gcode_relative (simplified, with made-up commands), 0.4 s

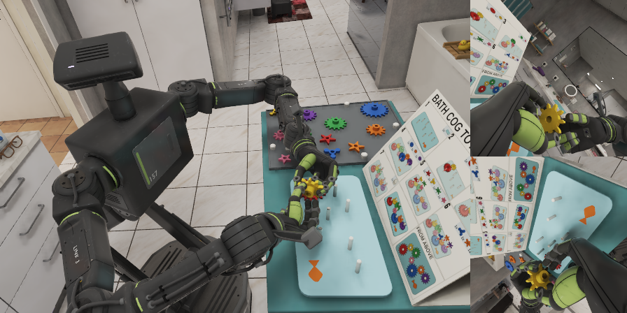R 533 -31 198, -7 100 3, 34 5 -94, 37, tips 15 21 124, 24 73 125, 7 73 125, -10 40 67, -21 39 59. L 532 -4 196, 0 -100 0, -100 0 -8, 21, tips 15 -21 124, 15 -68 125, 6 -45 63, -10 -42 56, -22 -42 51. Base. Camera 685 -500 738, -43 64 -64, 88 46 -12

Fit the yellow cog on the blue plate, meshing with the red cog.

T1 G91 G1 X-1.3 Y4.9 Z0.3 A0.3 B-0.1 C0.2 S37.1
T2 G91 G1 X0.1 Y0.3 Z0.0 A0.0 B0.0 C0.0 S5.7
